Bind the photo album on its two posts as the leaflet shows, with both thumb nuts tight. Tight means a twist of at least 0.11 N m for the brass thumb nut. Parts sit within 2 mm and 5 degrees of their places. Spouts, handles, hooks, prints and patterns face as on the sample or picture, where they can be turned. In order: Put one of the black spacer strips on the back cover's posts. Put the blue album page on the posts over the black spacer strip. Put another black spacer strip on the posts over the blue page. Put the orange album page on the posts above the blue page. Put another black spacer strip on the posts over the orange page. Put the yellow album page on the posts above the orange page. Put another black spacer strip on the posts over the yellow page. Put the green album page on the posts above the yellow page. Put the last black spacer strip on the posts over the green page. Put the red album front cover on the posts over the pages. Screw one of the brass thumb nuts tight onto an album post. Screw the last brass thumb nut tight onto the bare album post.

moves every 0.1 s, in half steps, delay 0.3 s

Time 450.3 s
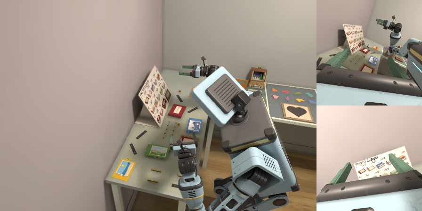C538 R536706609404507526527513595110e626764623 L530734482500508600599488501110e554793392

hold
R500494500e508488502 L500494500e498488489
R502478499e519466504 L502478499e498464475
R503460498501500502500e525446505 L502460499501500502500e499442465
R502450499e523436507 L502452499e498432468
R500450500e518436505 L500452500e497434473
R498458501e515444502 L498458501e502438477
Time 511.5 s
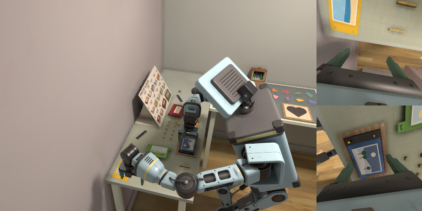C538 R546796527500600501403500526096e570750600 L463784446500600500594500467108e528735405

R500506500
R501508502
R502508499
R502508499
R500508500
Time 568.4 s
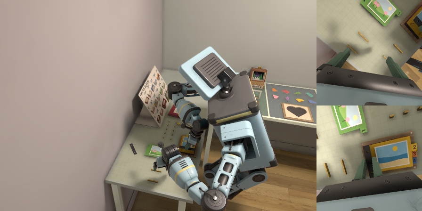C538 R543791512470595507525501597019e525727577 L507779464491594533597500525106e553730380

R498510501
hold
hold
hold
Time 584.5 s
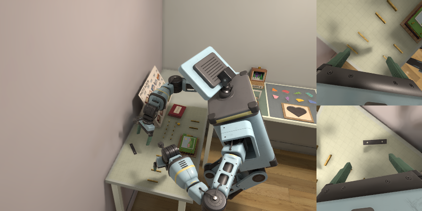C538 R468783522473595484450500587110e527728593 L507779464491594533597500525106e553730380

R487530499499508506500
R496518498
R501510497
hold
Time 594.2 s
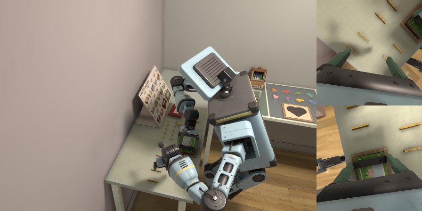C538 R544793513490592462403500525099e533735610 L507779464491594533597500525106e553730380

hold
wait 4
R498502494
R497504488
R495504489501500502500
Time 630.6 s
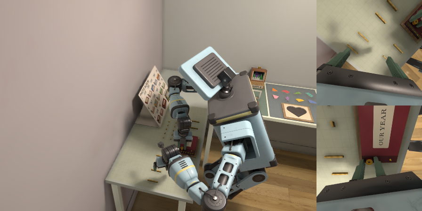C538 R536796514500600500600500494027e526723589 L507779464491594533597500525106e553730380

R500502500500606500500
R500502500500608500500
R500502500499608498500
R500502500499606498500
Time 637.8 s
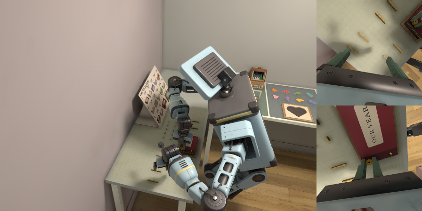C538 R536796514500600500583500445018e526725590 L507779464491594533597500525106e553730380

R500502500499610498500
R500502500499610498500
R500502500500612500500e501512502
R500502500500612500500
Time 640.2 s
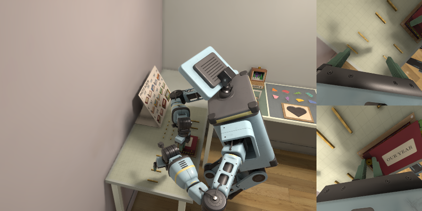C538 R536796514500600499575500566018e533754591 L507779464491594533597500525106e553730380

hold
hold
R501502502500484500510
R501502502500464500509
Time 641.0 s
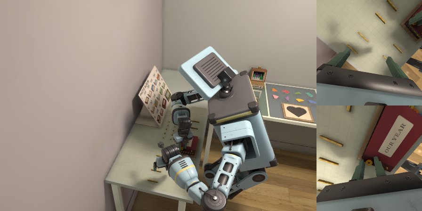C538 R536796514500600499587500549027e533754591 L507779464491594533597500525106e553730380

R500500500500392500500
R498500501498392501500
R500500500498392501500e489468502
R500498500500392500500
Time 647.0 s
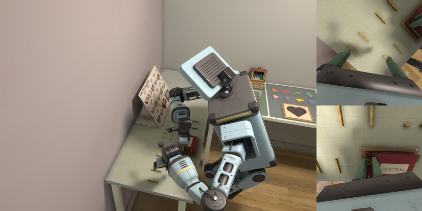C538 R536796514499600500521500598018e531749591 L507779464491594533597500525106e553730380

R499502503500600500500
R499502503500562500500
R501502502500522500500
hold
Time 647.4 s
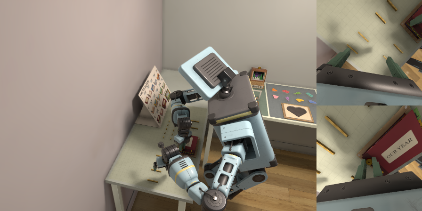C538 R536796514500600500585501553018e534755590 L507779464491594533597500525106e553730380

R499502503500500500500
R500500500
hold
hold
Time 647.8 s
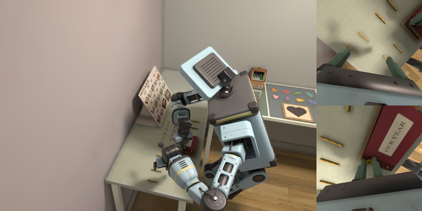C538 R536796514500600499593500536018e534756590 L507779464491594533597500525106e553730380

hold
R499500503500484500510
R499500503500464500508
R500500500500434500500
R502500499500406500500
R500500500500394500500
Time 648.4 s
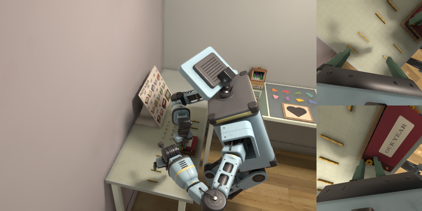C538 R536796514500600499588501548026e534755591 L507779464491594533597500525106e553730380

R500500500500392500500
R500500500500392500500
R500498500500392500500
R500500500500392500500
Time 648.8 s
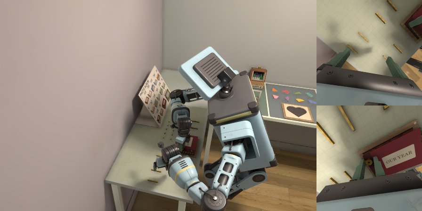C538 R536796514500600499541500591026e532751591 L507779464491594533597500525106e553730380

R499500498498392501500e491468501
R500500500500392500500
R500498500500392500500
R500500500500392500500
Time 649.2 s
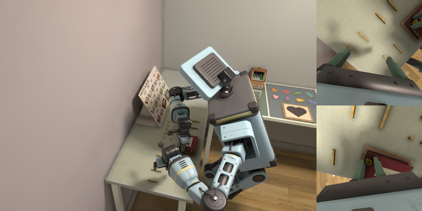C538 R536796514500600500453500588026e529743592 L507779464491594533597500525106e553730380

R500500500500392500500
R500500500500392500500
R500498500500392500500
R500500500500392500500
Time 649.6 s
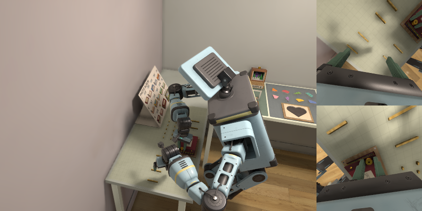C538 R536796514500600500403500526026e528738591 L507779464491594533597500525106e553730380

R500500500500392500500
R499500498500392500500
R500500500500392500500e496476498
R500500500500392500500
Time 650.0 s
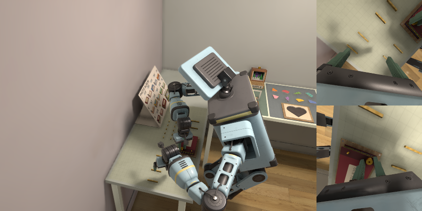C538 R536796514500600500410500457026e528735591 L507779464491594533597500525106e553730380

R500498500500392500500
R500500500500392500500
R500500500500392500500
R500500500500392500500
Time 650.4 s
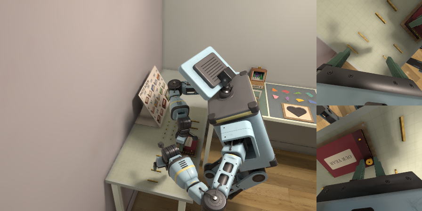C538 R536796514500600500479500402026e527730590 L507779464491594533597500525106e553730380

R500500500500392500500
R500500500500390500500
R500500500500392500500
R499500498500392500500e498482497
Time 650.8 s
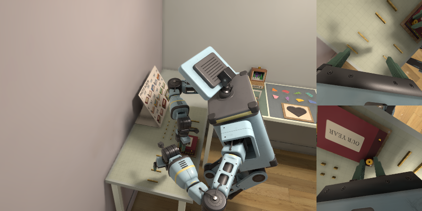C538 R536796514500600500557500418026e526727590 L507779464491594533597500525106e553730380

R500500500501400502500
R500500500501438502500
R500498500500478500500
hold
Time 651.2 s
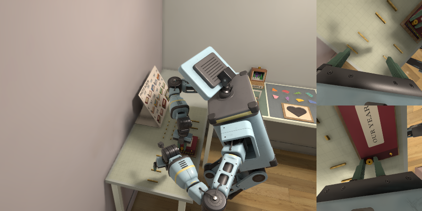C538 R536796514500600500598500483026e526724589 L507779464491594533597500525106e553730380

hold
R500502500500516500486
R500504500500536500500
R500502500500566500500
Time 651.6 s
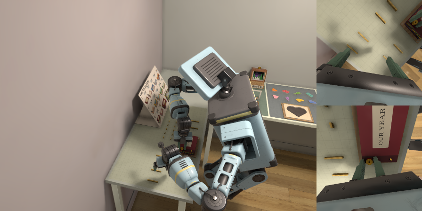C538 R536796514500600500600500492026e526723589 L507779464491594533597500525106e553730380

R500502500500594500500
R500502500500606500500
R500502500500606500500
R500502500500606500500e500510504
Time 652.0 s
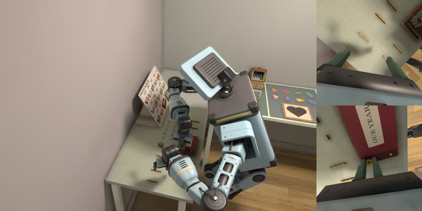C538 R536796514500600500586500448018e526725589 L507779464491594533597500525106e553730380

R500502500500606500500
R500502500500608500500
R500502500498608501500
R500502500498608501500
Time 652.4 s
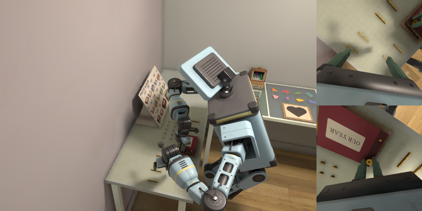C538 R536796514500600500523500403018e526728590 L507779464491594533597500525106e553730380

R500502500499608498500
R500502500499608498500
R500502500500608500500e502512503
R500502500500606500500
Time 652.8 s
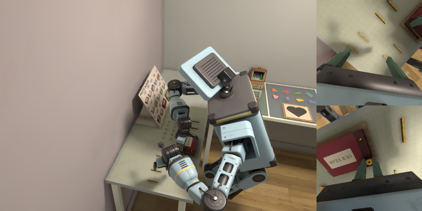C538 R536796514500600500445500417018e527732591 L507779464491594533597500525106e553730380

R500502500500606500500
R501502502500606500500
R501502502500608500500
R501502502500608500500
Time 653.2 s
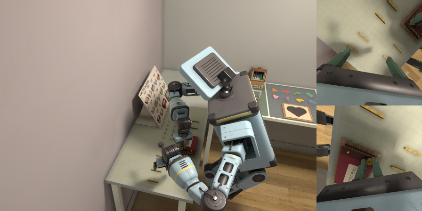C538 R536796514500600500402500482018e528735591 L507779464491594533597500525106e553730380

R501502502500608500500
R501502502500608500500
R501502502500608500500
R501502502500606500500
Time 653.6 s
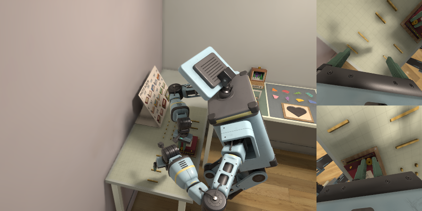C538 R536796514500600500419500558018e529741591 L507779464491594533597500525106e553730380

R501502502500606500500
R501502502500608500500
R501502502500608500500
R501502502500608500500e509524499
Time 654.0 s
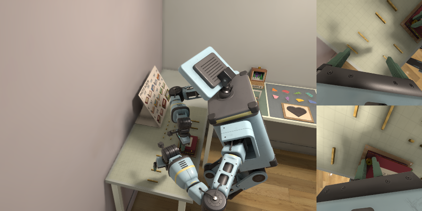C538 R536796514500600500486500599018e530746591 L507779464491594533597500525106e553730380

R501502502500608500500
R501502502500608500500
R501502502499600498500
R501502502499562498500
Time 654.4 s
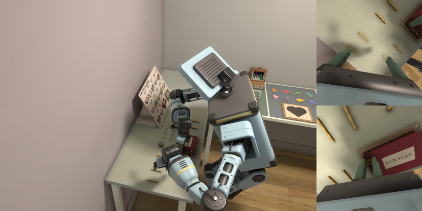C538 R536796514499600500562500579018e532752591 L507779464491594533597500525106e553730380

R501502502500522500500
hold
hold
R499502503500484500510
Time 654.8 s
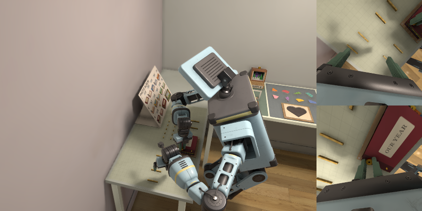C538 R536796514500600499591500541018e534756590 L507779464491594533597500525106e553730380

R499502503500464500508
R501500502501432502500
R500498500500406500500
R499498498500394500500
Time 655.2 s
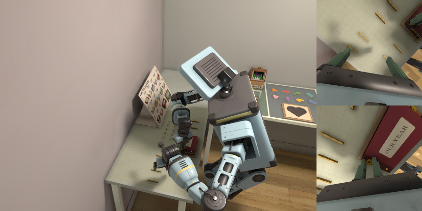C538 R536796514500600499588500548025e534756590 L507779464491594533597500525106e553730380

R499500498500392500500
R502500499500392500500e487466501
R500500500500392500500
R500500500500392500500
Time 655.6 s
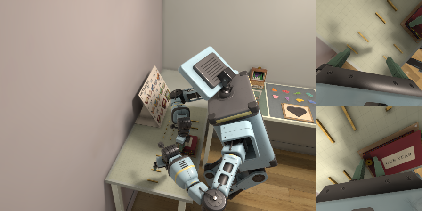C538 R536796514500600500527500596026e531749591 L507779464491594533597500525106e553730380

R500500500500392500500
R500500500500392500500
R500498500500392500500
R500498500500392500500
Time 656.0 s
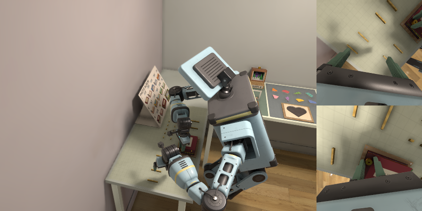C538 R536796514500600500449500586026e529743591 L507779464491594533597500525106e553731380

R500500500500392500500
R500500500500392500500e496474500
R499500498500392500500
R499500498500392500500
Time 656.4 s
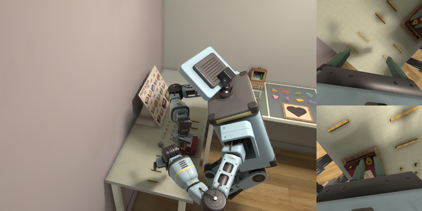C538 R536796514500600500405500531026e528740591 L507779464491594533597500525106e553731380

R500500500500392500500
R500500500500392500500
R500500500500392500500
R500498500500392500500
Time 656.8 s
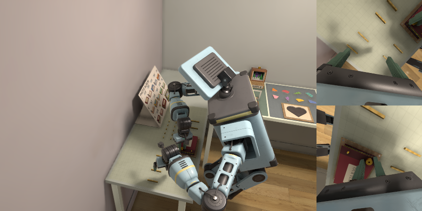C538 R536796514500600500412500453026e527735591 L507779464491594533597500525106e553730380

R500500500500392500500
R500500500500392500500
R500500500500392500500e496478498
R500500500500392500500
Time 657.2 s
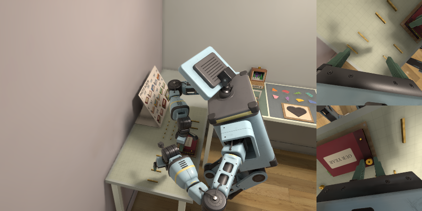C538 R536796514500600500474500404026e527731591 L507779464491594533597500525106e553730380

R500500500500390500500
R500498500500390500500
R500500500501392502500
R500500500501394502500
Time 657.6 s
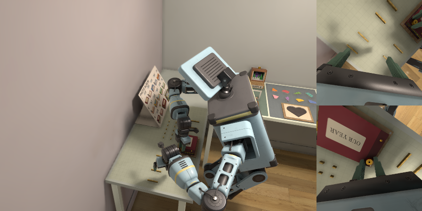C538 R536796514500600500552500415026e526727590 L507779464491594533597500525106e553731380

R500500500500400500500
R500500500500436500500
R500500500500478500500
hold
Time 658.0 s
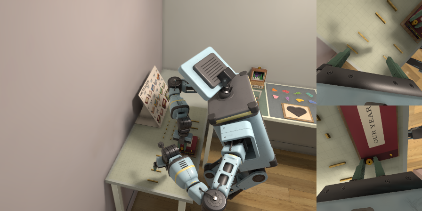C538 R536796514500600500599500487026e526724589 L507779464491594533597500525106e553731380

hold
R500502500500516500486
R500502500500536500500e500498500
R500502500500568500500
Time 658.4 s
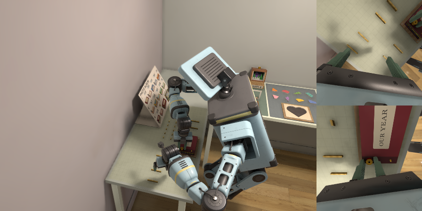C538 R536796514500600500600500497026e526724589 L507779464491594533597500525106e553731380

R500502500500596500500
R500502500500608500500
R500502500499606498500
R500502500499580498500
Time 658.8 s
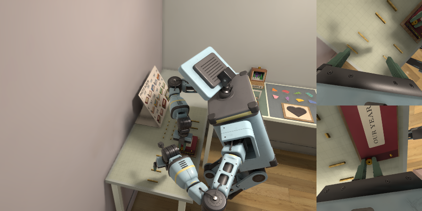C538 R536796514500600500588500452018e526725589 L507779464491594533597500525106e553730380

R500502500500552500500
R500502500500540500500
R500502500500538500500
R500502500500538500500
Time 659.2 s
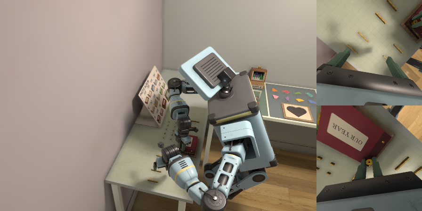C538 R536796514500600500545500411018e526728590 L507779464491594533597500525106e553730380

R500502500500542500500
R500502500500566500500
R500502500499594498500e502508503
R500502500499608498500
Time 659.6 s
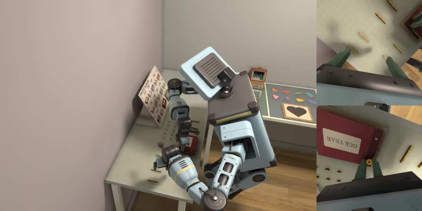C538 R536796514500600500521500402018e526729590 L507779464491594533597500525106e553730380

R500502500500612500500
R500502500500610500500
R500502500500610500500
R500502500500612500500
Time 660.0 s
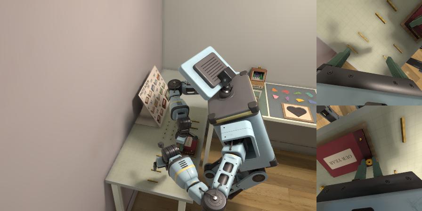C538 R536796514500600500444500417018e527731590 L507779464491594533597500525106e553730380

R500502500500608500500
R500502500498582501500
R500502500498552501500
R501502502500540500500
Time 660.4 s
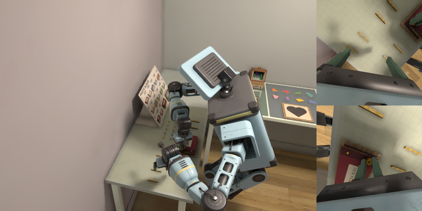C538 R536796514500600500401500484018e528736591 L507779464491594533597500525106e553730380

R501502502500538500500
R501502502499538498500
R501502502499542498500
R501502502502566499500
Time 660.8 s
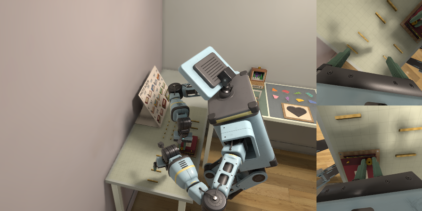C538 R536796514499600499401499515018e528738591 L507779464491594533597500525106e553730380

R501502502502590499500e502512499
R501502502500578500500
R501502502500552500500
R500500500500490500500 L500500500
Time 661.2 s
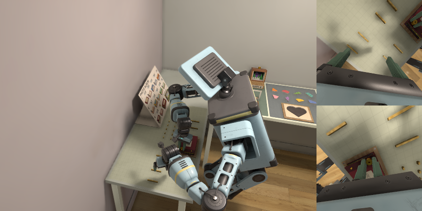C538 R536796514500600499416500555018e529740592 L507779464491594533597500525106e553730380

hold
hold
hold
R500500500500500500500
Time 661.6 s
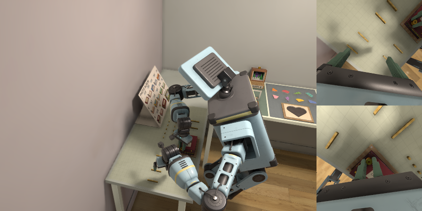C538 R536796514500600499427500569018e529741592 L507779464491594533597500525106e553730380

R500500500500506500500
R500500500500536500500
R500500500500564500500
R500500500500548500500
R500500500500518500500
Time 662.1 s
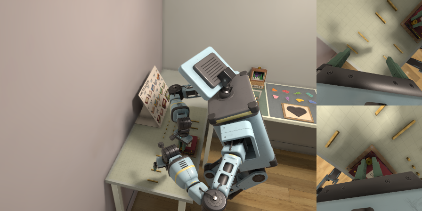C538 R536796514499600499435500576018e529742592 L507779464491594533597500525106e553730380

R500500500500504500500
hold
R500500500500504500492
R500500500500522500500
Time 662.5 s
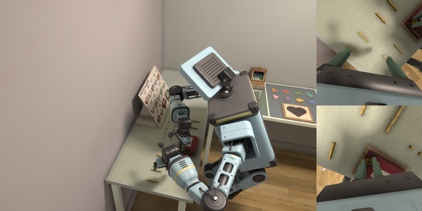C538 R536796514499600499453500588018e530744592 L507779464491594533597500525106e553730380

R500500500500540500500
R500500500500530500500
R500500500500512500500
hold
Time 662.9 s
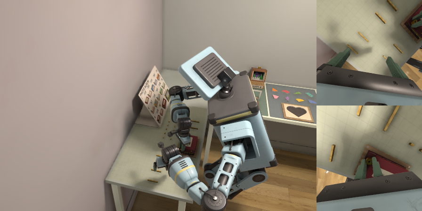C538 R536796514499600500466500594018e530745592 L507779464491594533597500525106e553730380

hold
hold
hold
R498500501500502500514
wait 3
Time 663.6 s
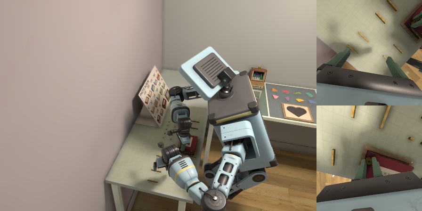C538 R536796514499600500471500596018e530745592 L507779464491594533597500525106e553730380

hold
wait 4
R500492500
R500480500
R500464504500504500500
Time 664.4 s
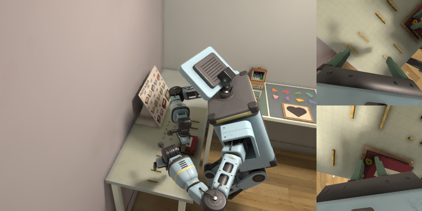C538 R536796514499600500472500596032e530745592 L507779464491594533597500525106e553730380

R501452516500508500500
R499450546500514500500
R499456577500520500500
R500472597499524498500
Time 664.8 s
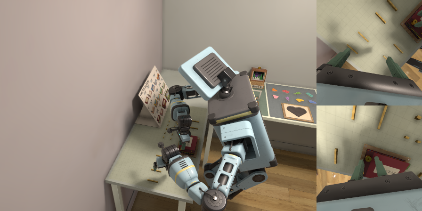C538 R536789516499600499474500597032e529742593 L507779464491594533597500525106e553730380

R500486607501524497500
R497496611502524499500e548488609
R499498613502524499500e560486609
R499500613502524499500e572488608
